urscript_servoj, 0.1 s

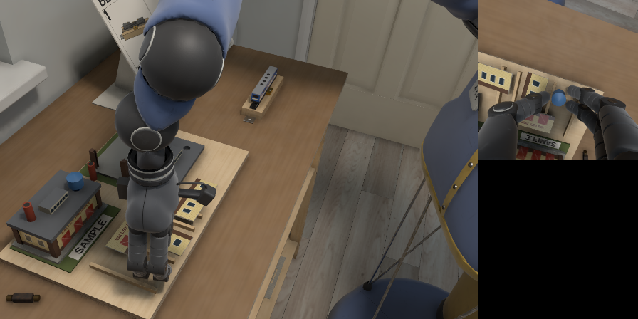R joints 120 -3 -116 96 -61 27 103, 677 215 49, 0 -1 -100, 6 100 -1, 30, tips 0 -27 176, 15 25 178, -15 25 178. Torso joints 499. Camera 562 670 667, 0 -74 -67, -100 -6 6
servoj([2.0986, -0.0525, -2.0162, 1.6783, -1.0574, 0.4742, 1.7975])
rq_move(205)
set_thumb([0.000, -0.027, 0.176])
set_index([0.015, 0.025, 0.178])
set_middle([-0.015, 0.025, 0.178])
set_torso([0.499])

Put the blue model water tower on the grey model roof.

rq_move(217)
set_thumb([0.000, -0.023, 0.176])
set_index([0.015, 0.020, 0.178])
set_middle([-0.015, 0.020, 0.178])
